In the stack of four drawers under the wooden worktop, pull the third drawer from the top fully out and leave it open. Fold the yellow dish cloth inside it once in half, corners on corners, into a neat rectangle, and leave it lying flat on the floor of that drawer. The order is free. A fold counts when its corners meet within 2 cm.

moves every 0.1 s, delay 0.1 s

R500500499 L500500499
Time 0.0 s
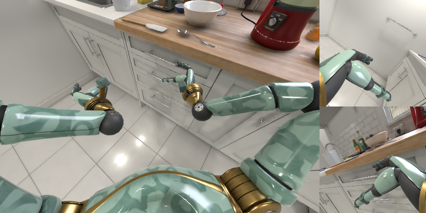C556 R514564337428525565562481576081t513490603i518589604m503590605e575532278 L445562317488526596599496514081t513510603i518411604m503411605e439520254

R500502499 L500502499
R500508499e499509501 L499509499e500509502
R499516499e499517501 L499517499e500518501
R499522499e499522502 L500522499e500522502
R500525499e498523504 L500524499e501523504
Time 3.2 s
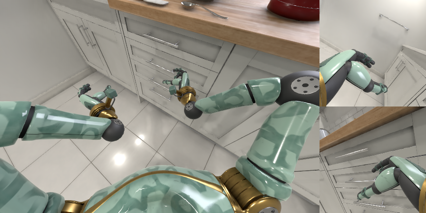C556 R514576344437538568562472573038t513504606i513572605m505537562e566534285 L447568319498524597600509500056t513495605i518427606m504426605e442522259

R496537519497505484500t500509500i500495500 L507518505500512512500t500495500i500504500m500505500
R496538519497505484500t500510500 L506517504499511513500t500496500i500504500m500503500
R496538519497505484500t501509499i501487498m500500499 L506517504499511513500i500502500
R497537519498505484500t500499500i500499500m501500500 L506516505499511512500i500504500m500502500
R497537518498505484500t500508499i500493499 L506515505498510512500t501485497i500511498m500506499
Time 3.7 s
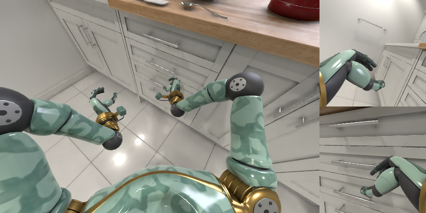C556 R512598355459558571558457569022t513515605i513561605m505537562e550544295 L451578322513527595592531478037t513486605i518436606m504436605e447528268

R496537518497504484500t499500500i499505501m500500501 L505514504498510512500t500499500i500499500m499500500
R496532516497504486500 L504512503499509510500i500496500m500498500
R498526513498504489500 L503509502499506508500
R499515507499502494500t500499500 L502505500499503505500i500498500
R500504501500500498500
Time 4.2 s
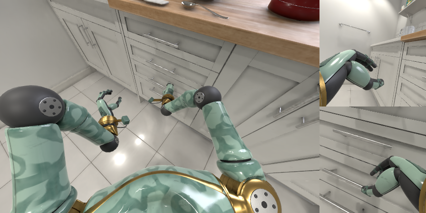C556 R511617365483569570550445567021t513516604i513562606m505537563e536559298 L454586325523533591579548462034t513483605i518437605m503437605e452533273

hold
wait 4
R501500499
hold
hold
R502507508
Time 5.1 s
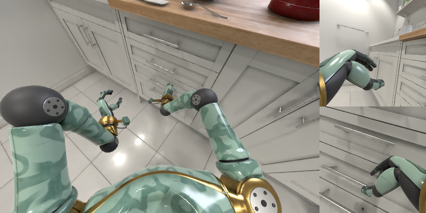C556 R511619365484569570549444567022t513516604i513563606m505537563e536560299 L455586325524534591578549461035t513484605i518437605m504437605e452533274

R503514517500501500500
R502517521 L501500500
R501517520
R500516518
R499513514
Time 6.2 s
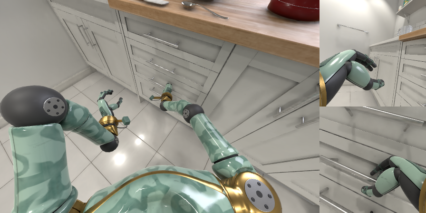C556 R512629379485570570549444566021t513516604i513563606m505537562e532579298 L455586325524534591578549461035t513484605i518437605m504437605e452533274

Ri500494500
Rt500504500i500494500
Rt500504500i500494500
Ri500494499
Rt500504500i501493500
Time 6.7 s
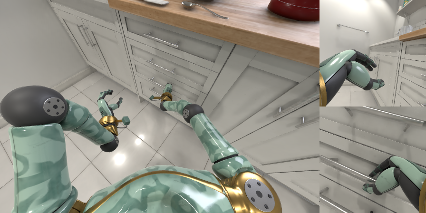C556 R512629379485570570549444566010t513522604i513553606m505537562e532579298 L455586325524534591578549461035t513484605i518437605m504437605e452533274

Rt500504500
Rt500504500i501495500
Rt500504500i501494499
Rt500504500i501495499
Rt500504500i500496500
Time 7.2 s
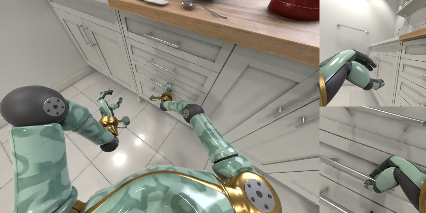C556 R512629379485570570549444566000t513528604i514545605m505537562e532579298 L455586325524534591578549461035t513484605i518437605m504437605e452533274

Rt500501500i499500500
Rt500508497i501491496m500500499
Rt502517493i504482491m500500497
Rt503523490i505477488
Ri504480489m500500497
hold
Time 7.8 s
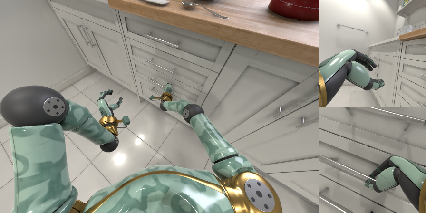C556 R512630379485570570549444567000t513531604i514542604m505537560e532579297 L455586325524534591578549461035t513484605i518437605m504437605e452533274

Rm500500498
Rm500500498
hold
R499498496m500500498
R496497491
R491496484500499501500t502519491m500500498
R483496474499499501500
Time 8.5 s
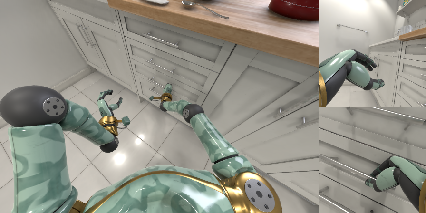C556 R511630377485570570549444566000t513534603i514543604m505538555e532578297 L455586324524534591578549461035t513484605i518437605m504437605e452533273

R476496465498500501500t502516493m500500498
R472496458497500502500i505476487
R471496457497500502500
R470496458497500502500t503518492i504479489
R471497458497500502500e487496494
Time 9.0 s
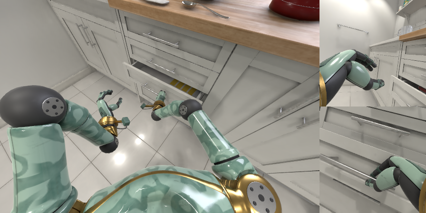C556 R499630360483572567551449569000t513533603i514542604m505538553e527570296 L455586324524534591578549462035t513484605i518437605m504437605e452533273

R472497460497500502500t502516493i503483491e491505496 L500500499
R474497463497500502500t503518492i504481490e495509497
R480497470t503519491i504480489e496509497
R486497478499499501500e494507497
R493498488e499504499
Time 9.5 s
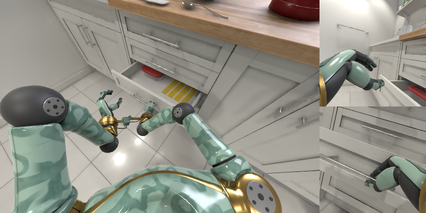C556 R485630341481575563553454571000t513532604i514541604m505538553e522573293 L455586324524534591578549461035t513484605i518437605m504437605e452533273

R498497495499500501500e500501500
Rt503517493i503485492
Rt503519492i503483491
Rt503516494i503486493 L499498500500501501500
Rt501506498i501495498 L489493506499504503500
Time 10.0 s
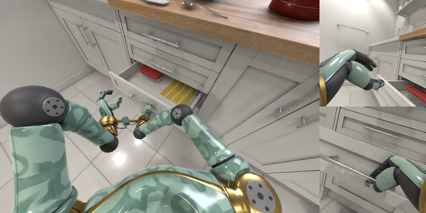C556 R482630338480576562553455572000t512532603i515540604m505538553e521573293 L455586324524534591578549461035t513484605i518437605m504437605e452533273

Rt500499500i500501500 L479489512499507505500
R502498499t500499500i500502500 L478491513498509508500
R502498498t500498500i499503500 L483497512496511511500
R502493493t500498500i499504500 L493504510496512512500
R502487487t501488499i499517500m500499504 L502510507497512512500
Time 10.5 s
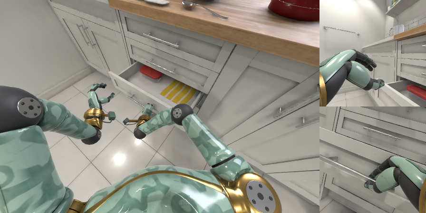C556 R483629338480576562553455572000t512528604i514543604m505538553e521573294 L446583331532541585565556449035t513484605i518437605m504437605e447529269

R503478480t502488500i499518500m500499503 L508515504497512513500
R507473473499498499500t501491500m500499506 L511516502497512513500
R519482468496494499500t500499500i499504500m500500505 L513517502497512513500
R530493468493490499500t500502500m500500505 L515519501497511513500
R536492477491487499500m500500503 L517519500498511513500
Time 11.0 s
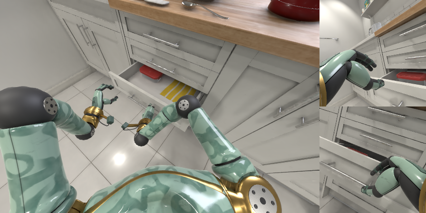C556 R487619326478577559549457575021t513516604i513563605m505536559e526563296 L450591333540554574536565433035t513484605i518437605m504437605e449533274

R538484489491487498500 L517519500499511513500
R533473503492489498500m500500501 L517519500499511514500
R528464514492490498500 L518519499498510514500
R526459519493490498500 L518519499499510514500
R524459519494490499500e561476470 L517519499499511514500
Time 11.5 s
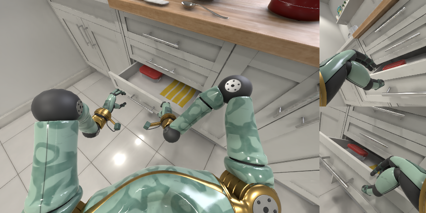C556 R504607323468586540529469590018t513518604i512561605m505536562e553544294 L459603333538567564504568427035t513484605i518437605m504437605e455540279

R520465516495492500500 L516518500499510514500e505508504
R516473513496493500500 L514516500499510514500e499506503
R508484507 L510514501500510514500e498504502
L507512502500510514500e498504502
R499500499500500499500 L507513505500510514500e498505502
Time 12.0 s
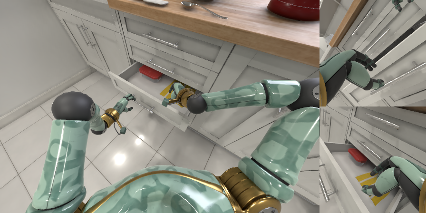C556 R514591331464589527516477596018t513518604i512561605m505536562e575535281 L466613334530577556471564429035t513484605i518437605m504437605e457544281

L508516510500509513500e497509504
L511523517500506508500e497520508
L513528523500502503500e499529510
L510525521e501531509
L507519514
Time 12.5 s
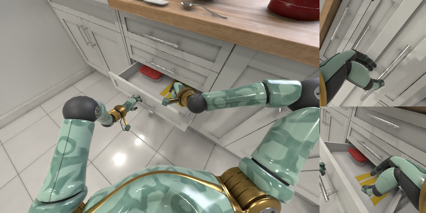C556 R514591330465589527516477596018t513518604i512561605m505536562e575535281 L472625342522582552450556434035t513484605i518437605m504437605e456553284

L504510506
hold
hold
Lt500495500i500504500m500503501
L500500500t500494500i500505500m500504501
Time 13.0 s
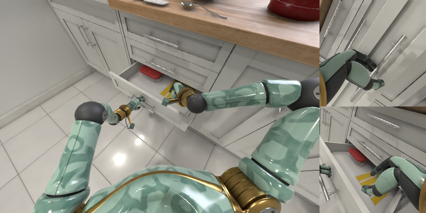C556 R514591331465589527516477596018t513518604i512561605m505536562e575535281 L474630346522582553451556434034t513484605i518437605m504439605e457559286

Li500505500m500504500
Lt500495500i500505500m500506500
L500499499t500495500i500505500m500506500
Li500505500m500505500
Lt500496500i500505500m500506500
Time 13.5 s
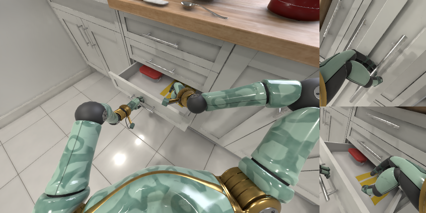C556 R514591330465589527516477596018t513518604i512561605m505536562e575535281 L474630346522582553451556433019t513477605i518444605m504446606e457559285

Lt500495500i500505500m500506500
Lt500495500i500505500m500506500
Lt500495500i500505500m500506500
Lt500500499i500506500m500505500
Li500506500
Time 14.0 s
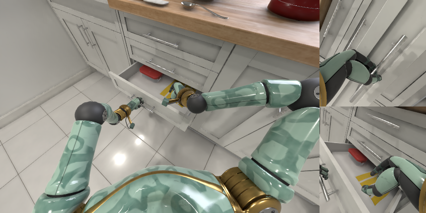C556 R514591330465589527516477596018t513518604i512561605m505536562e575535281 L474630346522582553451556433005t513471605i518453606m504456606e457559285

Lt500495499i500502499m500501499
Lt501487497i499505497m500503498
Lt502479493i499510494m500505497
Lt502475489i499512492m500506496
Li499509494
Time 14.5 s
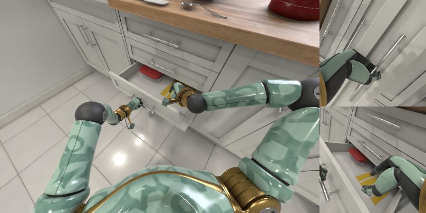C556 R514591330465590527516477596018t513518604i512561605m505536562e575535281 L474630345522582552451556433000t513467604i517460604m503461604e457559285

L500497499i499509495m501504498
L496495494
L490494487500500500500i501510495
L482494476t503480491i500512495m500506497
R499498497 L476494466500500500500i498512494
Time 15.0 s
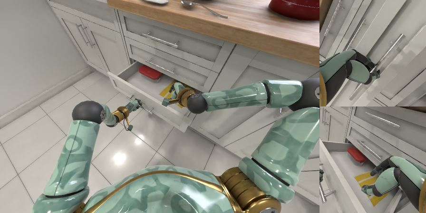C556 R514591330464590527516477596018t513518604i512561605m505536562e575535279 L471630341522583552450555433000t514465603i521459603m504460604e455558284

L470495459500500501500m500506496
L467495456
L466495456499500501500
L467495457
L467495458
